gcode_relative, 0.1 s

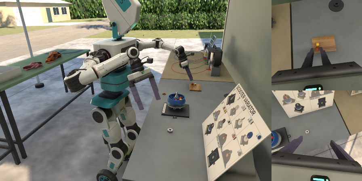R 449 -353 189, 41 -11 -91, -27 -96 0, 126. L 508 400 71, 41 10 -91, 23 -97 0, 28. Base. Camera 781 -1136 625, -43 81 -40, 89 45 -3

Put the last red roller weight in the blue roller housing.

T2 G91 G1 X2.2 Y-0.1 Z-7.9
